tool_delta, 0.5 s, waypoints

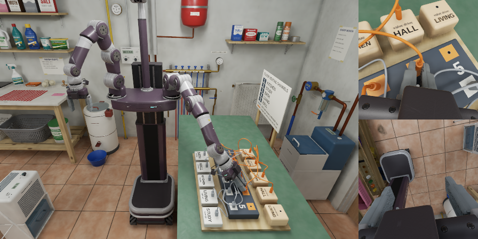R -554 505 1031, 0 100 0, -100 0 0, 94. L 319 749 686, 61 68 -41, -56 0 -83, 12. Base. Camera 823, 1 48 88, 100 -1 0

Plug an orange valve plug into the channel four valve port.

R499501500500500500500 L492499504501501499488
